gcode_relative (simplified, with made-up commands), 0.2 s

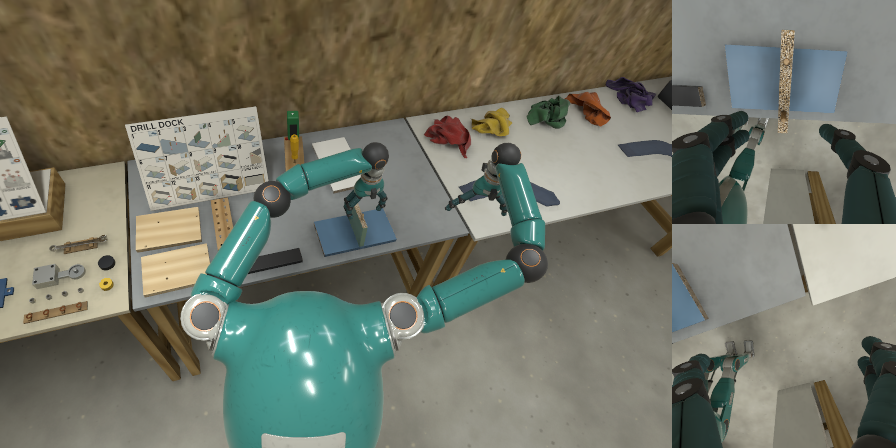R 477 -523 206, 0 2 -100, -1 -100 -2, 126, tips 0 -88 138, 12 87 138, -12 87 139. L 488 -177 182, 0 0 -100, 26 -97 -1, 79, tips 0 49 148, 12 -47 148, -12 -47 148. Base. Camera -329 3 1235, 58 -7 -81, -3 -100 7

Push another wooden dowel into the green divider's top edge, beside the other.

T2 G91 G1 X0.0 Y0.0 Z0.0 A0.0 B0.0 C0.0 S126.1
T2 M100 (thumb) 0.0 5.3 -1.4
T2 M100 (index) 0.0 -6.9 -1.2
T2 M100 (middle) 0.0 -7.5 -1.3
